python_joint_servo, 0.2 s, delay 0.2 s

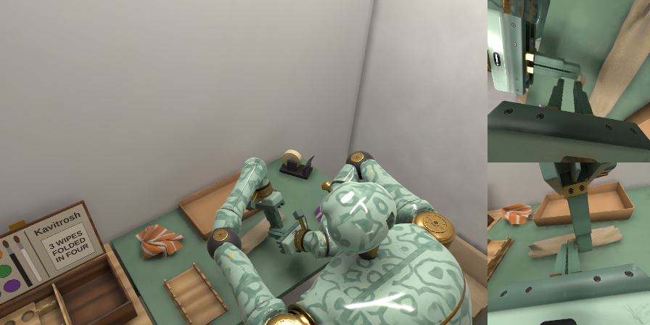R joints 107 19 -117 135 51 -116 -27, 494 -30 81, 87 20 -44, 22 -98 0, 2. L joints 101 -3 -82 56 153 -128 31, 507 -56 94, -43 -10 -90, 87 20 -44, 20. Torso joints 201. Base. Camera -163 510 1087, 64 -43 -64, -58 -81 -4
right.servo_j([1.871, 0.339, -2.034, 2.361, 0.899, -2.028, -0.468])
right.gripper.move(0.002)
left.servo_j([1.760, -0.056, -1.423, 0.974, 2.673, -2.237, 0.543])
left.gripper.move(0.020)
torso.move(0.201)
base.move(0.000, 0.000, 0.000)

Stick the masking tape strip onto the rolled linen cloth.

right.servo_j([1.872, 0.338, -2.035, 2.363, 0.895, -2.030, -0.469])
right.gripper.move(0.000)
left.servo_j([1.745, -0.060, -1.420, 0.967, 2.651, -2.226, 0.528])
